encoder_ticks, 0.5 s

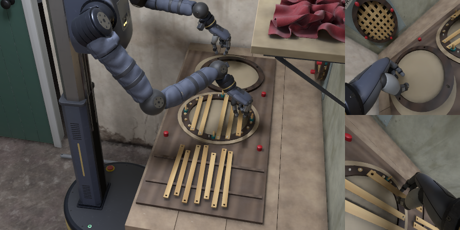R joints 34 6 -53 77 -3 -77 52, 581 -36 84, -1 -14 -99, 100 -5 0, 6, tips 15 32 124, 16 60 126, 6 45 63, -10 43 56, -22 42 51. L joints -6 49 -7 110 35 -57 20, 468 362 125, 0 0 -100, -100 6 0, 12, tips 15 -28 124, 15 -66 126, 6 -44 74, -10 -40 66, -21 -39 60. Torso joints 861. Base. Camera 541 -1525 1285, -12 76 -63, 99 15 -1
2435,2119,1445,2924,2008,1173,2638,6,15,32,124,16,60,126,6,45,63,-10,43,56,-22,42,51,1981,2605,1967,3299,2449,1400,2271,12,15,-28,124,15,-66,126,6,-44,74,-10,-40,66,-21,-39,60,861,0,0,2048

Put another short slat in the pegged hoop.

2462,2032,1388,2786,1983,1220,2707,0,16,44,121,18,49,122,6,45,63,-10,43,56,-21,41,52,1981,2605,1966,3299,2449,1400,2271,12,15,-28,124,15,-66,126,6,-44,74,-10,-41,66,-21,-39,59,861,0,0,2048
